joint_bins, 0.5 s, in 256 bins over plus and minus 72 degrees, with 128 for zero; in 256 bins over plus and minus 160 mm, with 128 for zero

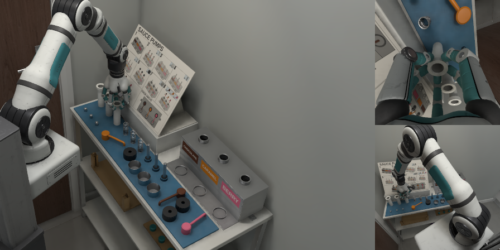R joints -14 45 96 0 39 -71, 608 136 119, 0 0 -100, 9 100 0, 35, tips 0 -25 146, 24 -8 146, 15 21 146, -15 21 146, -24 -8 146. Torso joints 735. Base. Camera -564 -906 1330, 66 39 -64, 57 -82 9

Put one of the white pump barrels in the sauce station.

133 114 134 128 136 123 32 128 129 127 127 128 127 127 127 128 129 127 128 129 128 127 128 128 128 128
